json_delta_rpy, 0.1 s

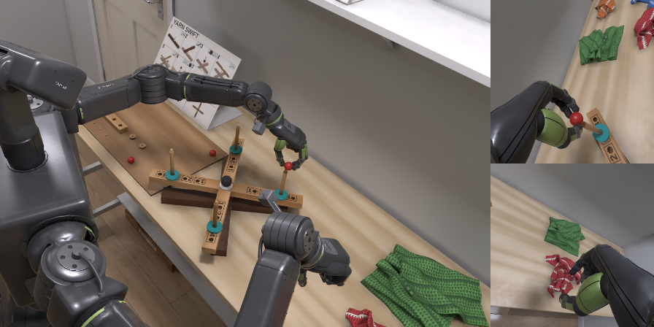R 460 -343 319, -1 0 -100, 100 -4 -1, 22, tips 15 21 124, 15 73 125, 7 44 74, -9 40 66, -21 39 59. L 652 43 220, 2 -5 -100, -80 60 -4, 18, tips 14 -31 124, 23 -66 125, 6 -64 125, -10 -43 56, -22 -42 51. Base. Camera 74 -659 1023, 39 63 -67, 89 -45 9

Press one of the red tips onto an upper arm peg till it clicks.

{"left": {"position": {"x": 0.0, "y": 0.7, "z": -3.2}, "rotation": {"roll": 0.2, "pitch": -0.1, "yaw": 0.0}, "grip": 0.04}}
